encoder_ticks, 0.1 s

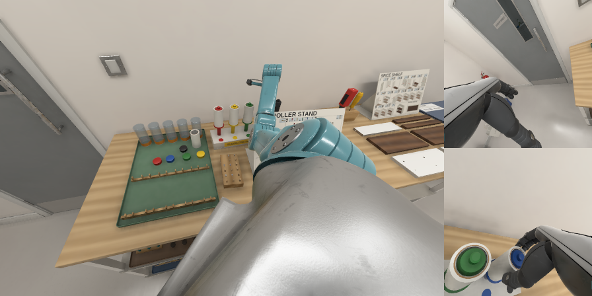R joints 32 41 60 74 -14 -85 10, 268 -796 211, 2 0 -100, 12 -99 0, 55, tips 15 12 124, 21 82 125, 4 82 125. L joints 105 56 -50 98 78 -109 35, 458 334 529, 0 0 -100, -100 0 0, 96, tips 15 12 123, 21 -106 124, 4 -106 125. Torso joints 419. Base. Head -58 46. Camera 78 -69 617, 37 -59 -72, -85 -53 0
2411,2514,2725,2893,1886,1076,2164,55,15,12,124,21,82,125,4,82,125,3237,2683,1477,3160,2933,803,2444,96,15,12,123,21,-106,124,4,-106,125,419,0,0,2048,1387,2569

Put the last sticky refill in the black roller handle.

2411,2514,2725,2894,1886,1076,2164,58,15,10,124,21,83,125,4,83,125,3237,2683,1477,3160,2933,803,2444,96,15,12,123,21,-106,124,4,-106,125,419,0,0,2048,1387,2569
